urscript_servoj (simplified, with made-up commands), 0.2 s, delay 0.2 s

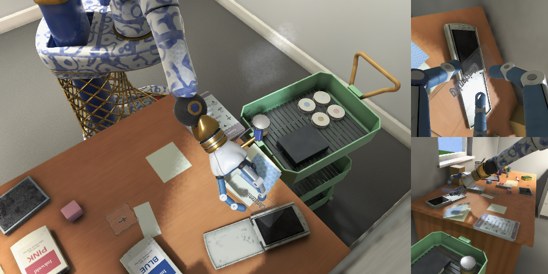R joints 69 53 -3 74 87 22 -39, 391 -687 97, 56 -58 -58, -42 -81 40, 50, tips 0 -37 147, 20 12 143, -33 21 147. Torso joints 411. Camera 259 -1012 819, 3 57 -82, 100 -5 0
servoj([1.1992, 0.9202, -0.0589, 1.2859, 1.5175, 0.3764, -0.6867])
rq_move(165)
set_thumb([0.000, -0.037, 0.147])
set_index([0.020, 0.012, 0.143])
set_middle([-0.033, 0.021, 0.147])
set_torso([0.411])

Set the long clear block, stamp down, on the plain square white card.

servoj([1.2778, 0.7222, -0.0487, 1.6843, 1.9595, 0.4128, -1.1957])
rq_move(198)
set_thumb([0.000, -0.023, 0.143])
set_index([0.016, 0.009, 0.142])
set_middle([-0.019, 0.005, 0.142])
